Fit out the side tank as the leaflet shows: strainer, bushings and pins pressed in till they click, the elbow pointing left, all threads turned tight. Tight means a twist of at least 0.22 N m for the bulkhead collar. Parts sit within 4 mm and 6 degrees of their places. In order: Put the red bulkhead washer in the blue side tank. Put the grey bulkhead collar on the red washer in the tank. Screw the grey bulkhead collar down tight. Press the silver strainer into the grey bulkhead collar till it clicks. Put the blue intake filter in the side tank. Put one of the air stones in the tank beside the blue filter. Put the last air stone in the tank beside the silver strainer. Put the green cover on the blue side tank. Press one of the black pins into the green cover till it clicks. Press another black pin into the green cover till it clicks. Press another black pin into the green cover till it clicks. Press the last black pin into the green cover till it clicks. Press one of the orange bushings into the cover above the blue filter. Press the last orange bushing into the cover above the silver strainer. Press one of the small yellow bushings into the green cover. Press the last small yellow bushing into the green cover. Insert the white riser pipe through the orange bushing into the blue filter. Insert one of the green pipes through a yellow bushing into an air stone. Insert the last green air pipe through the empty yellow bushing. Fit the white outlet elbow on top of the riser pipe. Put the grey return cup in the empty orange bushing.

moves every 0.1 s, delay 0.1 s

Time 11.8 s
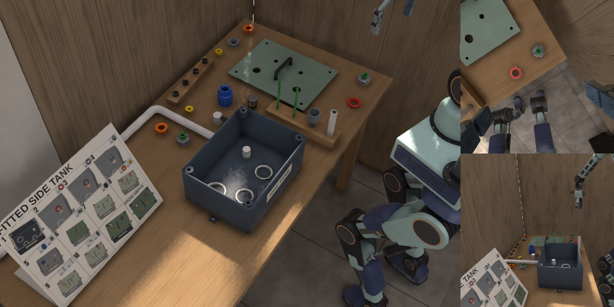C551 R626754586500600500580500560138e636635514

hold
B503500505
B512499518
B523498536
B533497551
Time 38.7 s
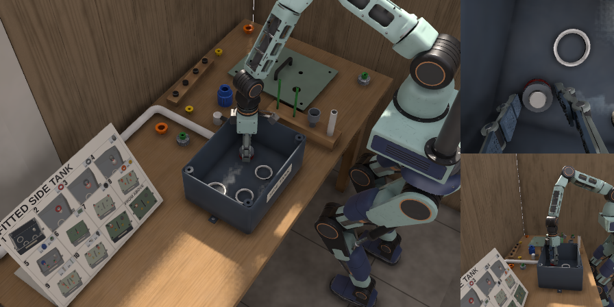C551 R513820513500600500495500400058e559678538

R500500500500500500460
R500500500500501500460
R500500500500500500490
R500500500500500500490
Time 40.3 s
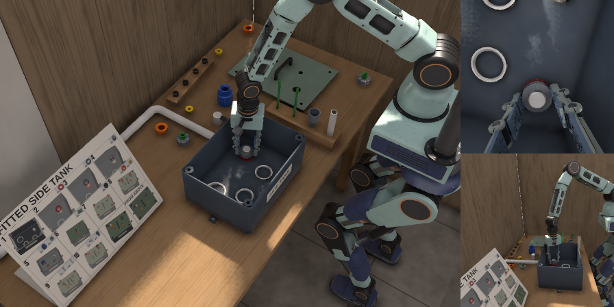C551 R513820513500600499402500522044e555673521

R500500500500553500500
R500500500500553500500
R500500500500553500500
R500500500500553499500
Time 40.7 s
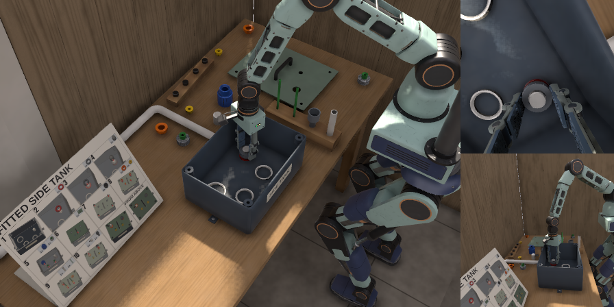C551 R513820513499600499448500586044e554672513

R500500500500552499500
R500500501500553500500
R500500501500553500500e497502477
R500500501500552500500
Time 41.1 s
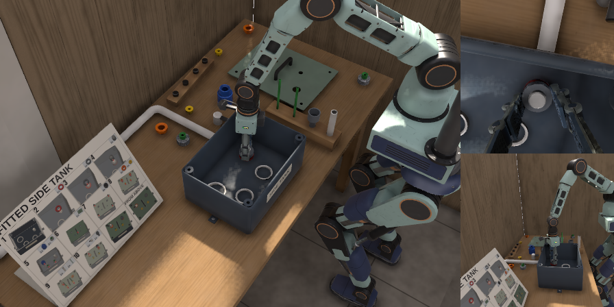C551 R513820513500600499534501594044e552672502

R500500501500553500500
R500500501500553500500
R500500501500553500500
R500500501501553500500
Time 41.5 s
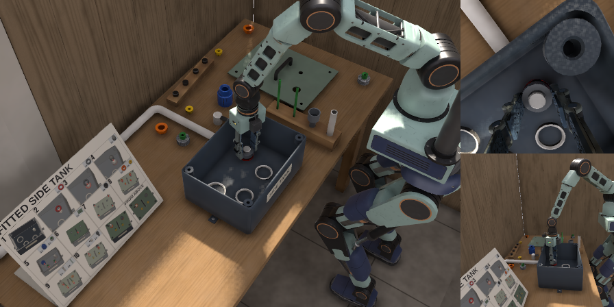C551 R513820513500600499587500549044e551673495

R500500501501552500500
R500500501501553500500
R501500501501553500500
R501500501501553500500
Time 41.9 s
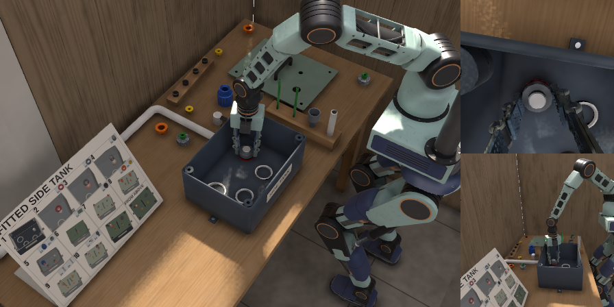C551 R513820513500600499596500473044e551675487

R501500501500553500500
R501500501500553499500
R501500501501552499500
R501500501500552499500
